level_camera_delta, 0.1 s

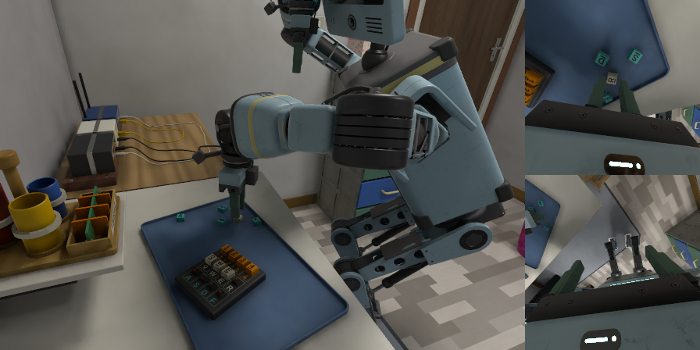R 99 142 890, 0 100 0, 14 0 99, 110. L -49 428 612, 0 100 -2, 25 2 97, 25. Base. Camera 467, 1 48 88, 100 -2 0

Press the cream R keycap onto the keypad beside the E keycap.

R500500500 L500511499500500500500 B500500500
